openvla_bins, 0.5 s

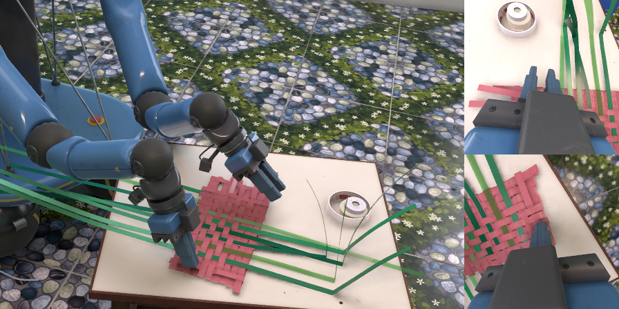R -81 201 1258, 27 87 42, -44 50 -75, 0. L 91 76 1394, 63 74 23, -34 54 -77, 19. Camera 1373, 10 -79 -60

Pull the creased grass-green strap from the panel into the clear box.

128 128 128 128 128 128 0 129 159 98 131 115 112 52
